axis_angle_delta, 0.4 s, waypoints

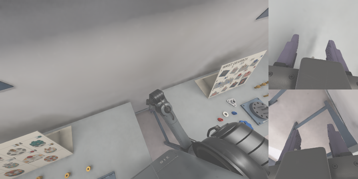R 301 -230 914, 0 0 -100, 83 -56 0, 56. L 145 804 979, 0 48 -88, 100 1 0, 58. Base. Camera 212 -30 1604, 36 -21 -91, -50 -87 0

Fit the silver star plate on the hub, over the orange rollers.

right position: 0.0 0.0 0.0
left position: 1.2 6.5 -2.3; rotation: 1.00 0.01 0.01 4.8
base: 0.0 0.0 0.0
